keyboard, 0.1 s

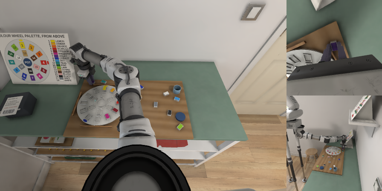R -327 637 592, -1 100 1, 20 -1 98, 20. Base. Head -7 53. Camera 669, 0 80 60, 100 0 0

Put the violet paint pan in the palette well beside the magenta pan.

> x20
